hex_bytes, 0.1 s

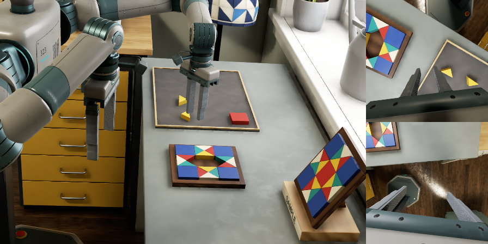R -133 740 1231, 0 100 0, -16 0 -99, 128. L 111 895 1694, 0 100 0, -65 1 76, 40. Camera 967, 4 48 88, 100 -8 0

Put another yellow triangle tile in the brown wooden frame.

80080080080080080000077C8A97FD81280D710AF3
